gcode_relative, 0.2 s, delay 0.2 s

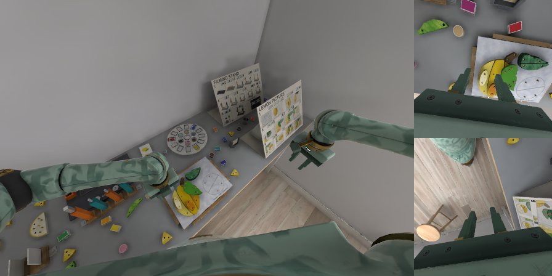R 334 -399 192, 0 -1 -100, 93 36 -1, 32. L 326 120 96, 0 -1 -100, 46 -89 1, 53. Base. Head -8 50. Camera 113 -11 668, 64 -9 -77, -14 -99 0

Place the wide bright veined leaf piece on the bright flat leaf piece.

T2 G91 G1 X-9.2 Y41.4 Z-2.0 A-0.2 B-0.3 C-15.2 S53.0
